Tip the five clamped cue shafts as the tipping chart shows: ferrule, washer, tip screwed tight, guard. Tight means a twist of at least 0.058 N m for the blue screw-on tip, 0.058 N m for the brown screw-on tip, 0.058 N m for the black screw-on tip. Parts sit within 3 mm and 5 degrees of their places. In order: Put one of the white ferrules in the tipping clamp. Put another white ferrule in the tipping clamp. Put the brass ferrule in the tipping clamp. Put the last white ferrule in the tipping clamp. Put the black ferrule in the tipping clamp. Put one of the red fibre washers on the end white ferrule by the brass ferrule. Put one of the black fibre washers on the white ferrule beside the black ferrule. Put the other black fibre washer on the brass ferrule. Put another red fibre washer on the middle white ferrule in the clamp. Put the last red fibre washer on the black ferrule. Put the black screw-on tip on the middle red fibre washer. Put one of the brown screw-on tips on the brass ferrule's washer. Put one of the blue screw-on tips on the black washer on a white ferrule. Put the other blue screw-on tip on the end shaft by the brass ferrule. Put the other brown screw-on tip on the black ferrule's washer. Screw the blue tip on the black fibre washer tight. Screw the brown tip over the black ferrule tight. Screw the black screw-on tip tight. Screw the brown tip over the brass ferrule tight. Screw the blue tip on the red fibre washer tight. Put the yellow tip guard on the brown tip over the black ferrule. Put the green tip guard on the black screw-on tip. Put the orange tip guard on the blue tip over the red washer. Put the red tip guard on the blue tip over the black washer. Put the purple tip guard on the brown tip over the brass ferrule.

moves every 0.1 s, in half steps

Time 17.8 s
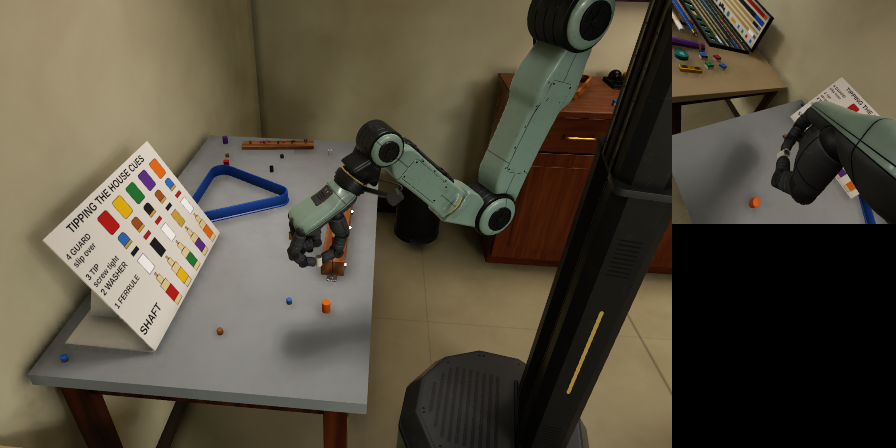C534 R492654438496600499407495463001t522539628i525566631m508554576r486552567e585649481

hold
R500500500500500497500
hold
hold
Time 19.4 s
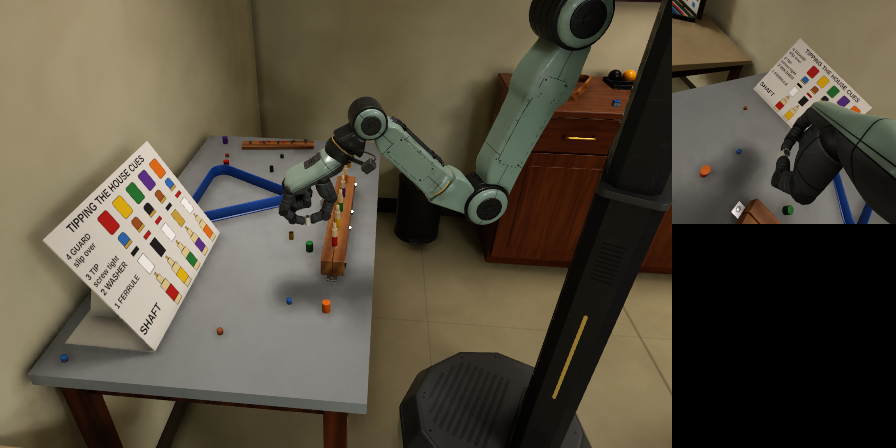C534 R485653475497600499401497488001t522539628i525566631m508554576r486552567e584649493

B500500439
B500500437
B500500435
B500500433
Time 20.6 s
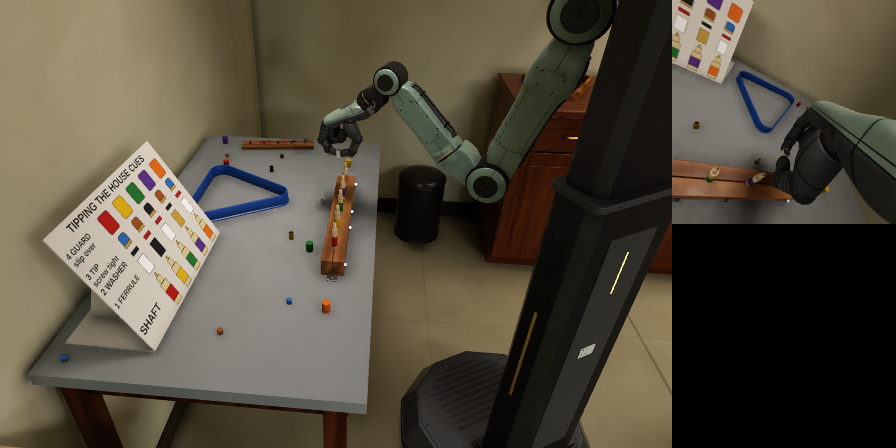C534 R504653559497600501412497547001t522539628i525566631m508554576r486552567e596649516

B500500441
B500500445
B500500449
B500500453
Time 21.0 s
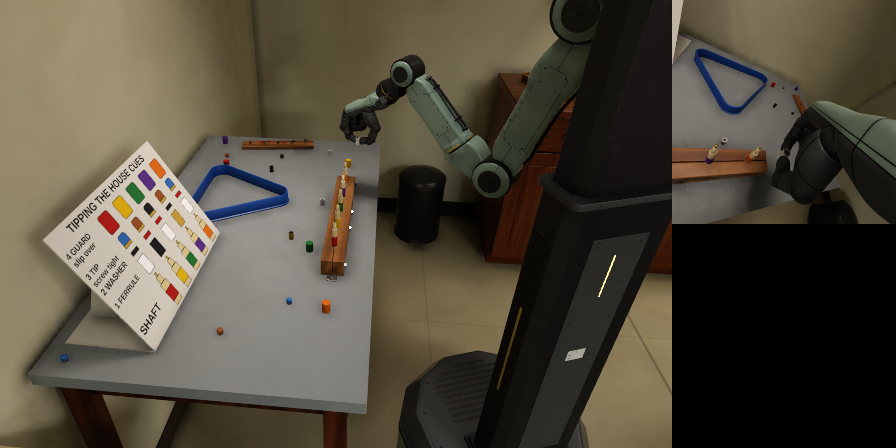C534 R519653579497600502421497562001t522539628i525566631m508554576r486552567e602649521

B500500457
B500500462
R498500499 B500500467
B500500473
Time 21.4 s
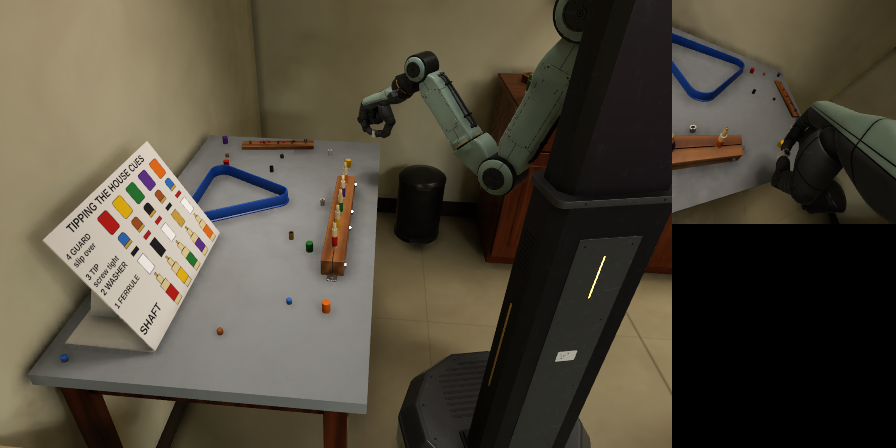C534 R530653590497600502429497570001t522539628i525566631m508554576r486552567e606649524

B500500478
B500500484
R498500499 B500500490
hold
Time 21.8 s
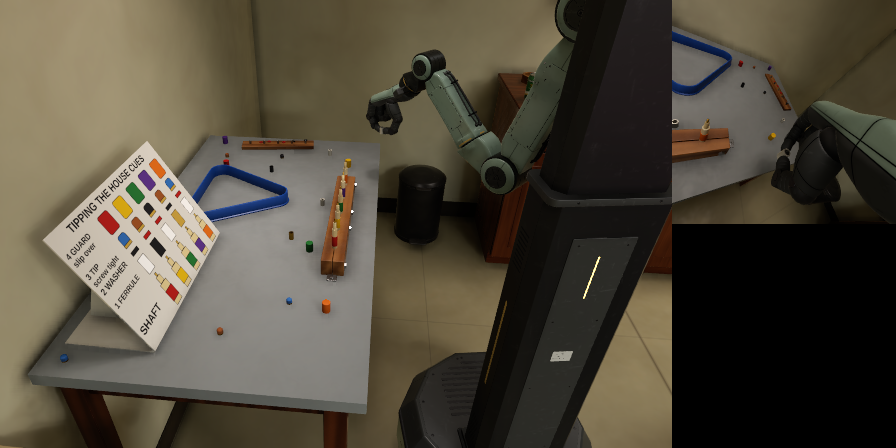C534 R536653596498600502433497574001t522539628i525566631m508554576r486552567e608649525

B504500499
B512500500
B522500500
B531500501
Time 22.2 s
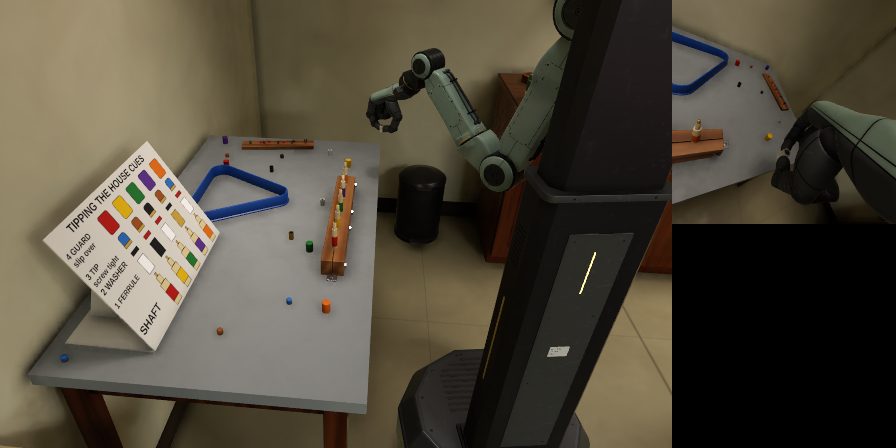C534 R536653599498600503433496574001t522539628i525566631m508554576r486552567e608649530

B539500501
B545500500
B551500500
B555500500
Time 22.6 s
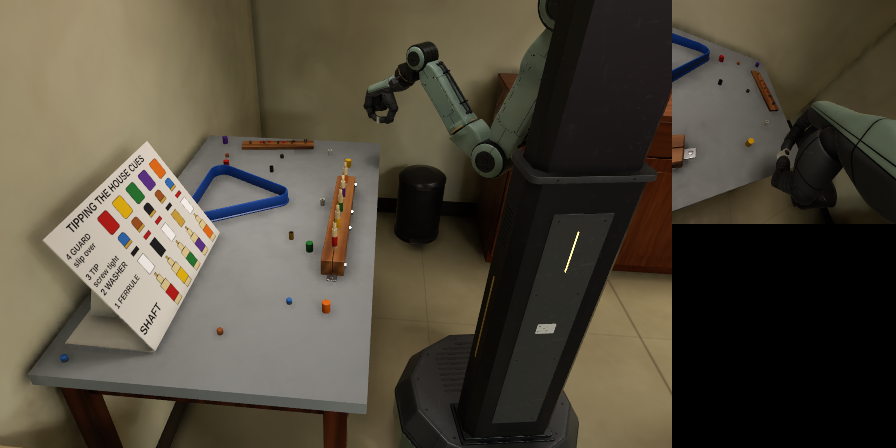C534 R535653620498600503433496574001t522539628i525566631m508554576r486552567e607649550

B558500500
B560500500
B560500500
B558500500
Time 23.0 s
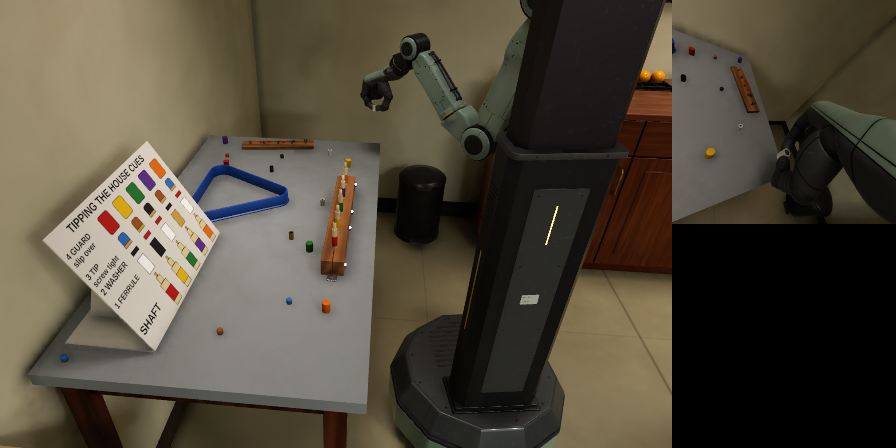C534 R533654644498600502433497574001t522539628i525566631m508554576r486552567e605649576

B555500500
B549500501
B544500501
B537500500
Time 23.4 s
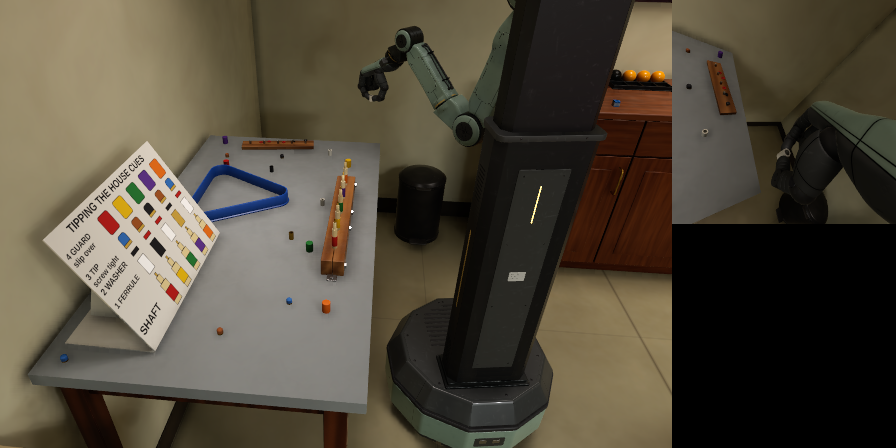C534 R532654669498600502433497574001t522539628i525566631m508554576r486552567e604649598

B528500500
B519500500
B511500500
B503500501
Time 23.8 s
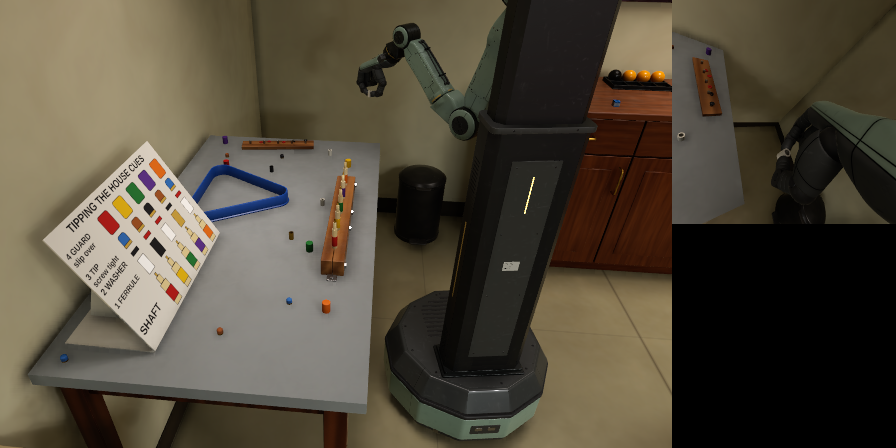C534 R531654678498600502433497574001t522539628i525566631m508554576r486552567e603649607

B499500505
B499500510
B500500515
B500500521
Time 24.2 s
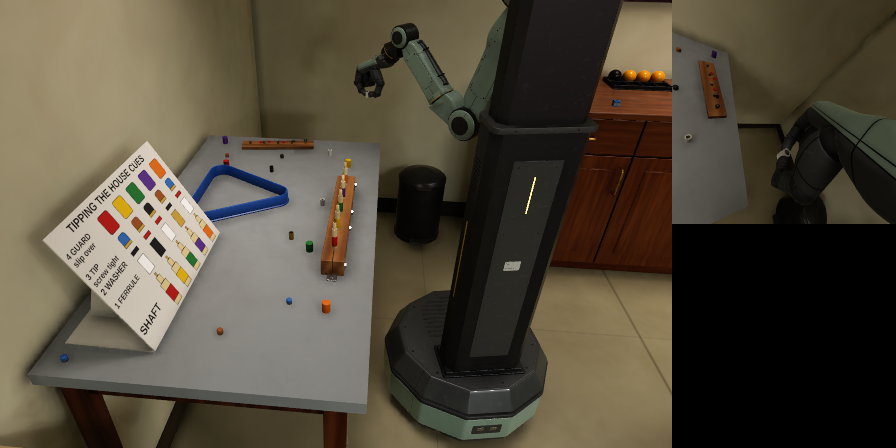C534 R528653675498600502431497572001t522539628i525566631m508554576r486552567e602649607

B500500526
R500500497 B500500531
B500500535
B500500540
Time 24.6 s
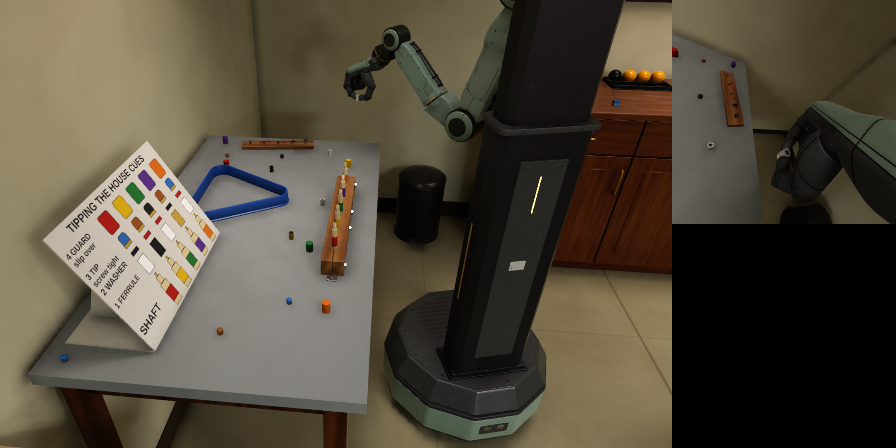C534 R520654668497600502426497567001t522539628i525566631m508554576r486552567e599649604

B500500544
B500500548
R498500499 B500500552
B500500556
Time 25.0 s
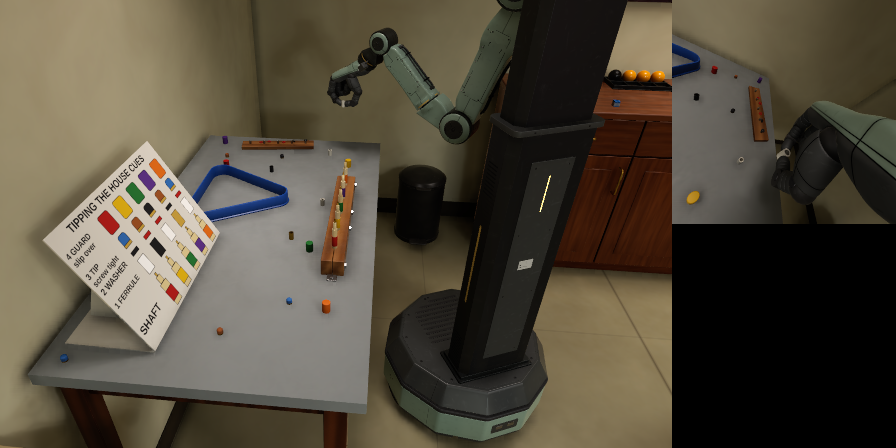C534 R505654650497600502416497554001t522539628i525566631m508554576r486552567e594649601

B500500558
B500500561
B500500563
B500500565
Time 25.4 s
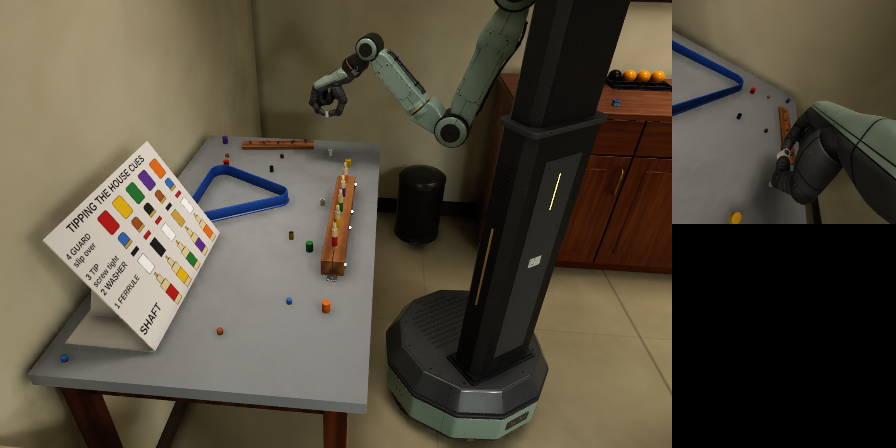C534 R492654626497600501407497538001t522539628i525566631m508554576r486552567e588649595

B500500567
R500498500500498500500 B500500568
B500500569
R500500500 B500500569
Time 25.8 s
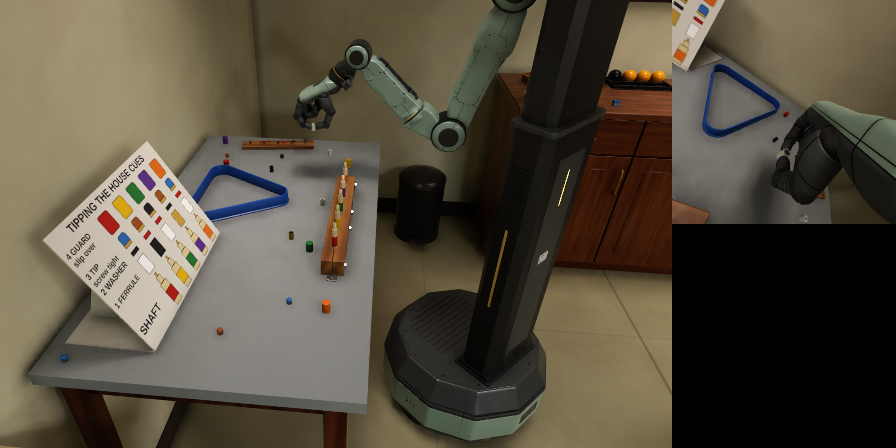C534 R483653598497600500401497517001t522539628i525566631m508554576r486552567e583649587

B500500570
B500500570
B500500568
B500500566
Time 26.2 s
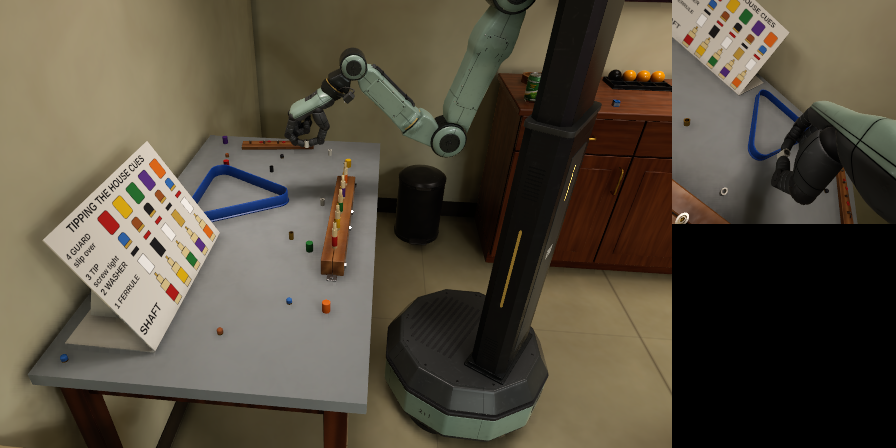C534 R479653567497600500400497495001t522539628i525566631m508554576r486552567e580649578

B500500565
B500500564
B500500562
B500500559
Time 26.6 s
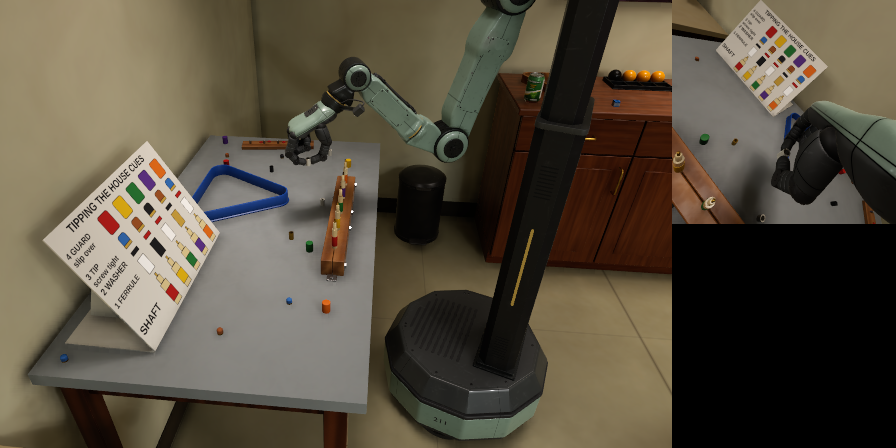C534 R482653542497600499403497478001t522539628i525566631m508554576r486552567e579649569

B500500555
B500500552
B500500548
B500500544
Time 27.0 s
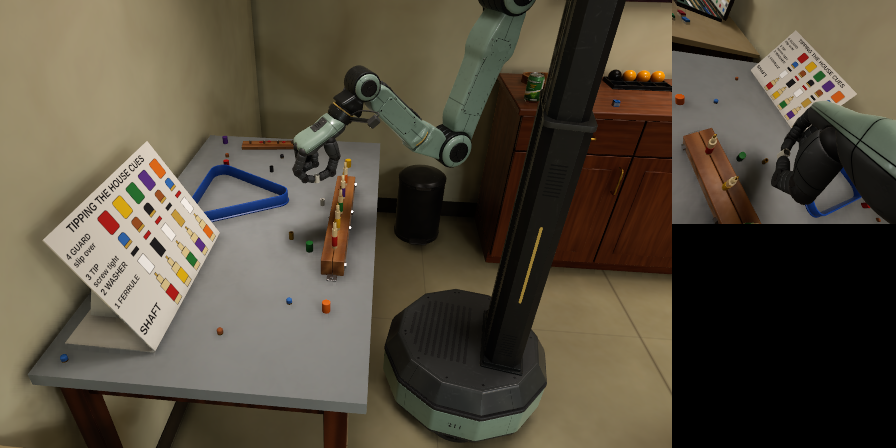C534 R489653517497600499408497460001t522539628i525566631m508554576r486552567e579649562

R500500503 B500500540
B500500536
B500500531
B500500526
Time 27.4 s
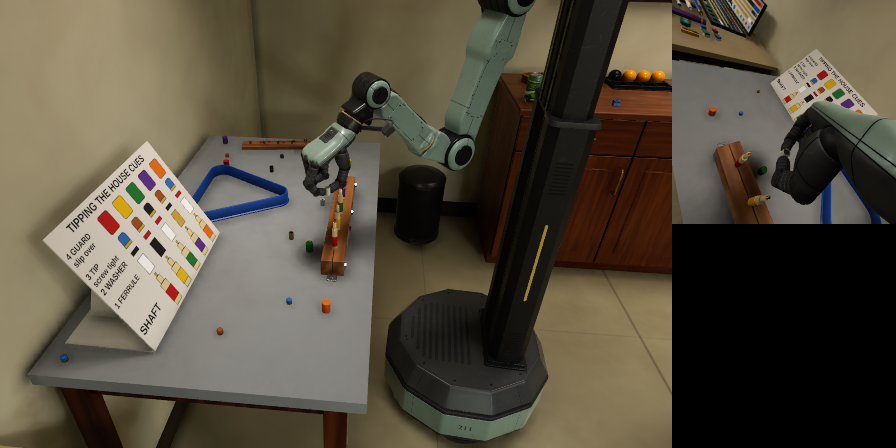C534 R495654502497600498413497450001t522539628i525566631m508554576r486552567e580649558

B500500521
B500500515
R499500502500502500500 B500500510
B500500505
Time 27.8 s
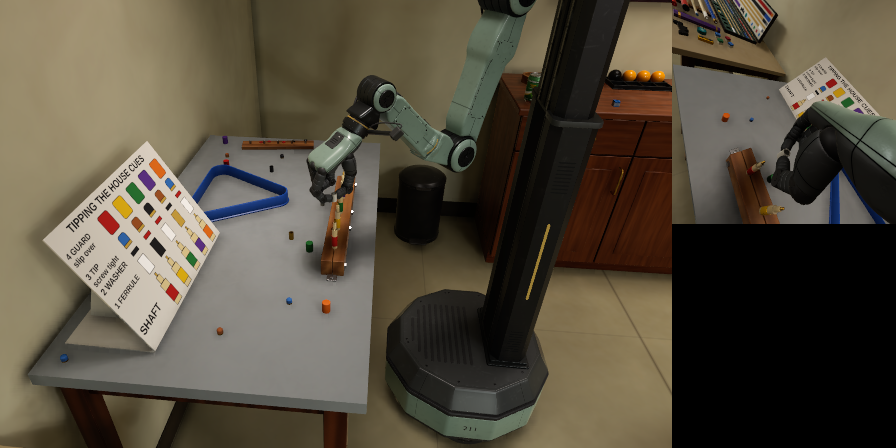C534 R499654496497600498416497446001t522539628i525566631m508554576r486552567e581649555

hold
hold
R505522494
R508542489
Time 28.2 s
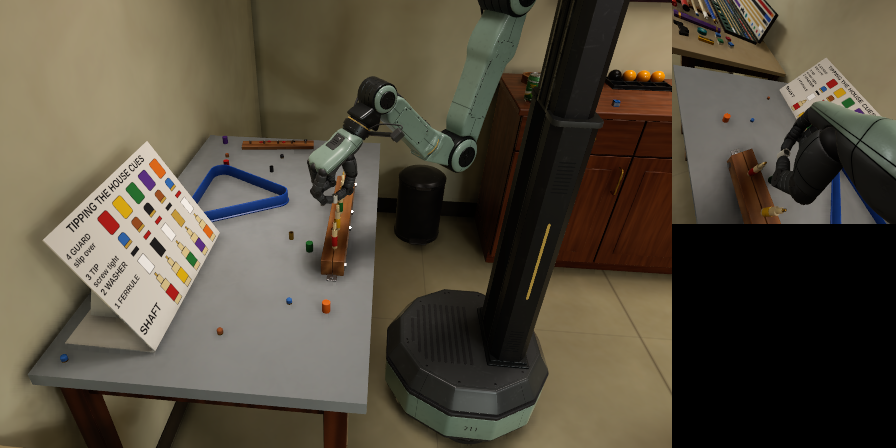C534 R499655495497600498416497446001t522539628i525566631m508554576r486552567e582649556

R507542490
R504528495
R500518500
R500510500
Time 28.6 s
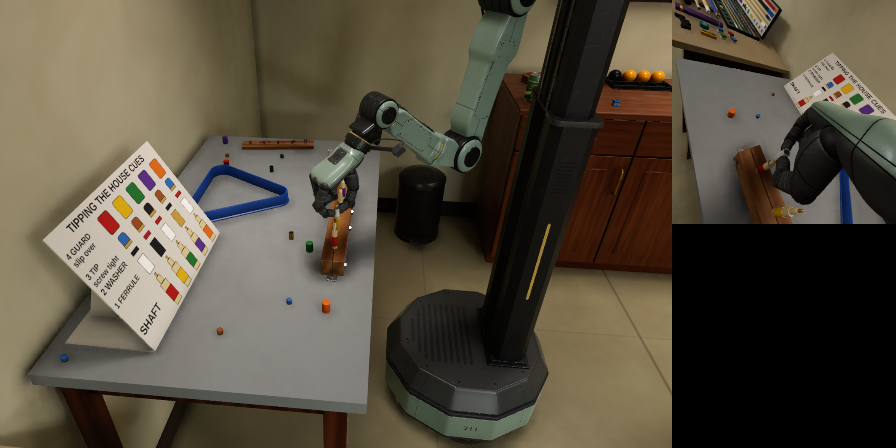C534 R500662494497600498416497447001t522539628i525566631m508554576r486552567e585650558

R500504500
hold
hold
R497502500
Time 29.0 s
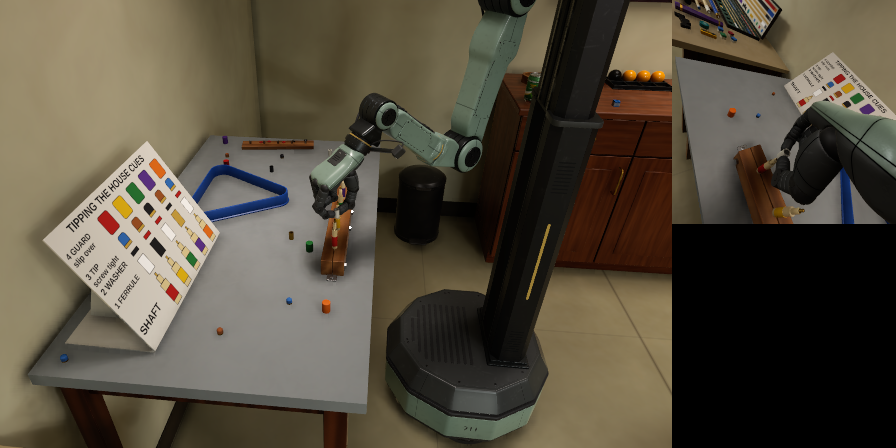C534 R500663494497600498416497447001t522539628i525566631m508554576r486552567e586650558

R494506501
R496506502
R499506502
R500510500
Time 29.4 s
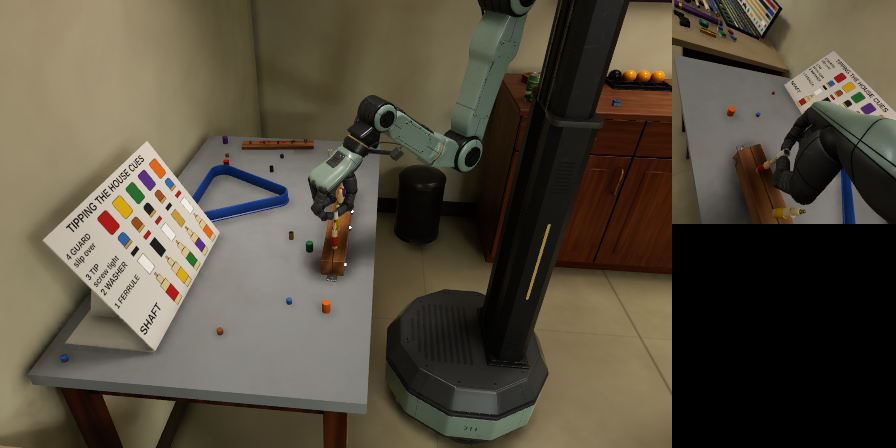C534 R499665494497600498416497447001t522539628i525566631m508554576r486552567e586650558

R500514500
R500514500
R500510500
R498508499
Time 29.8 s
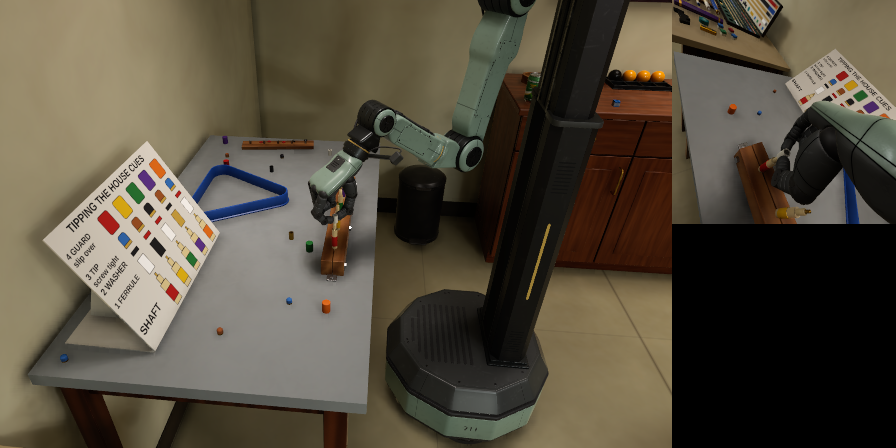C534 R499667494497600498416497447001t522539628i525566631m508554576r486552567e587650559

R498508499
R502508501
R505508504
R503512502
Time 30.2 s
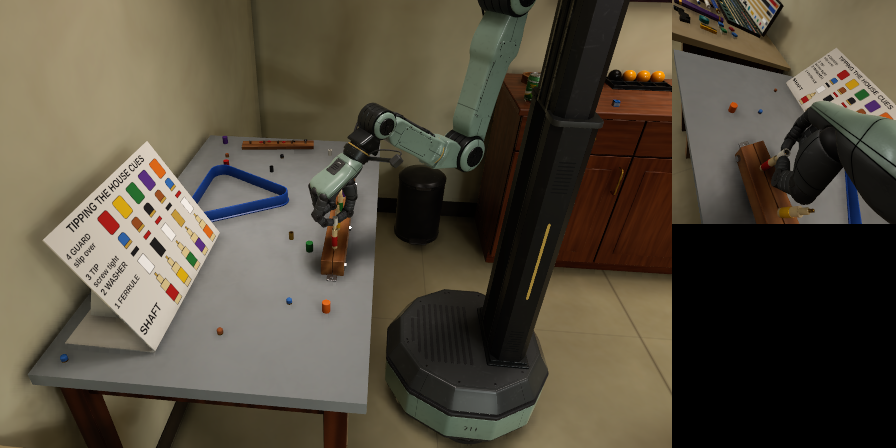C534 R499669494497600498416497447001t522539628i525566631m508554576r486552567e588650559

R500516500
R500516500
R501510498
R500506500
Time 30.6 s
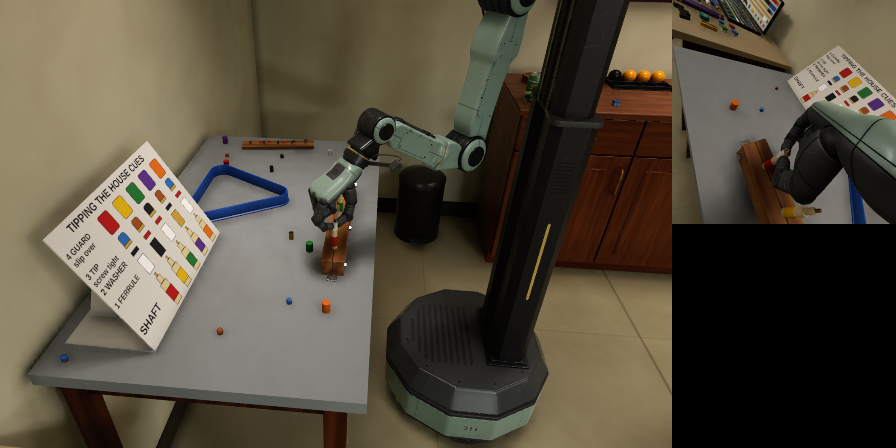C534 R499672494497600498416497447001t522539628i525566631m508554576r486552567e589651560

R500502500
hold
hold
R500502500t501503499i501496498
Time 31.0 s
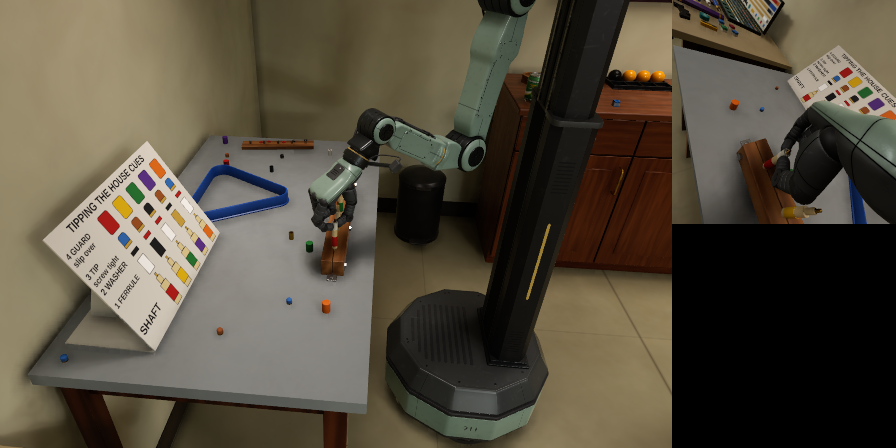C534 R499672494497600498416497447001t522539628i525566631m508554576r486552567e589651560

Rt500501500i500499500
Rt500499500i500501500
hold
Rt500499500i500501500
Rt500499500i500501500
Rt500497500i499503500
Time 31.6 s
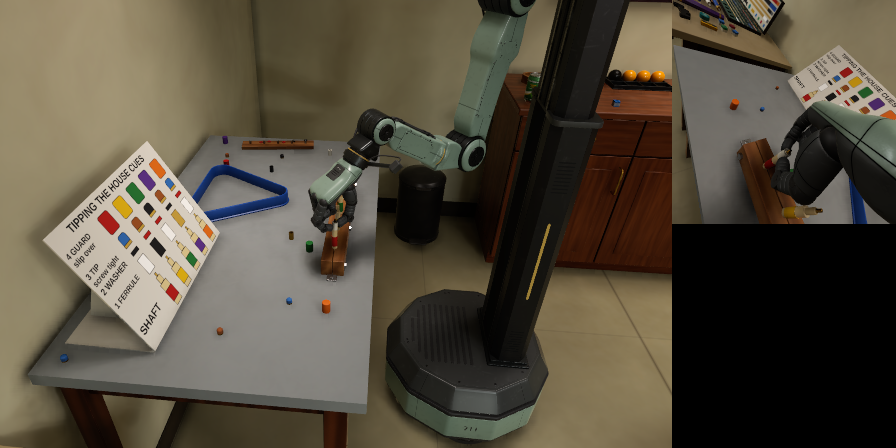C534 R499672494497600498416497447004t522537628i525568631m508554576r486552567e589651560

R500498500t500493501i499509500m500499504r500498504
R499484502i499510500m500499508r500497507
R495470506t500498500m500498509r500497508
R488464521500492500500t500502500i499502500m500500507r500499507
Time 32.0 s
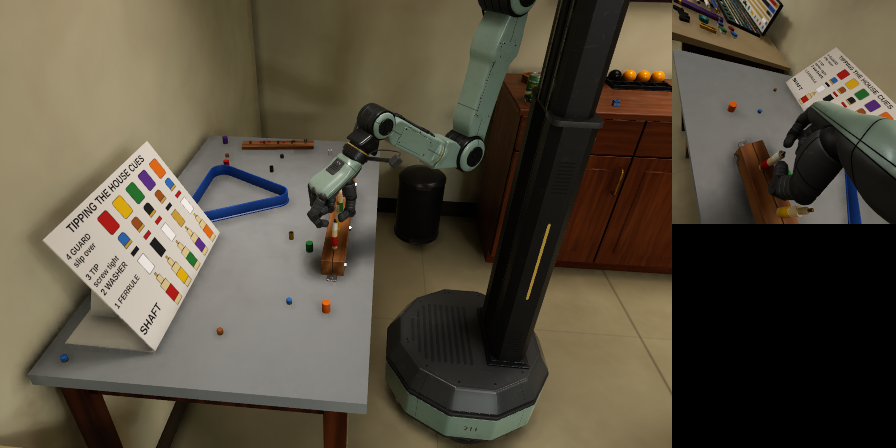C534 R499668495497600498416497446014t522532629i524578631m508552585r487549575e588650560

R477464535500482500500t500503500m500500505r500499505
R466474550500472500500m500501504r500500504
R461488563500468500500
R465500576500466500500t500501500r500500501
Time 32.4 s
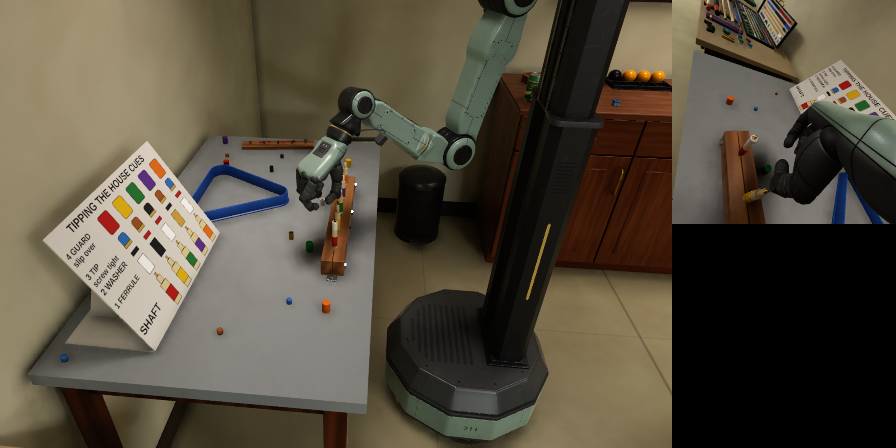C534 R491664507497600497430496429012t522534629i523578631m508553589r487549580e581649561

R473508584500466500500
R486514591501468498500
R498520595501472498500
R508520595500474500500
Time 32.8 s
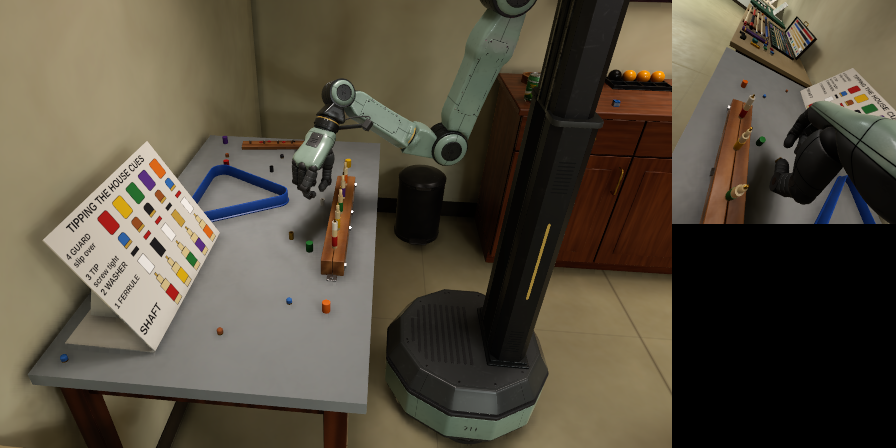C534 R489667528498600496448496414011t522535629i523578631m508553589r487548580e578649566

R512518595501476498500
R511508597501478498500
R505498598501478498500
R502500596501476498500
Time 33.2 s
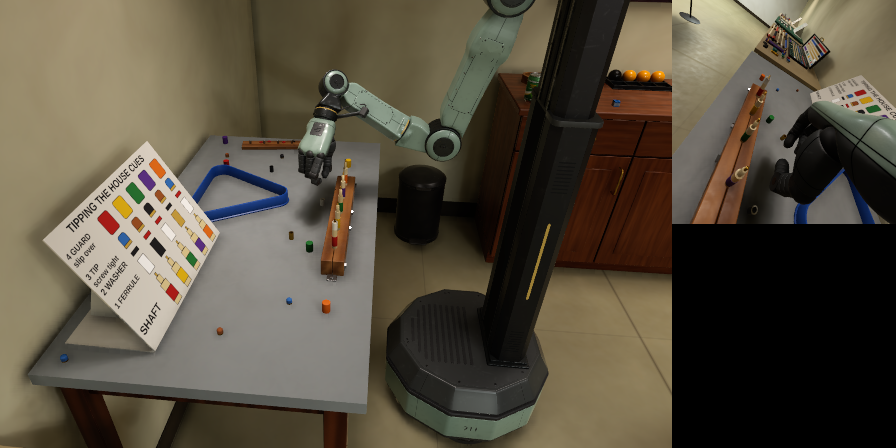C534 R491668549498600495465495407011t522535629i523578631m508553589r487548580e576648572

R498510588503476500500
R499544563504476498500
R499576536504476498500
R500582517501478498500
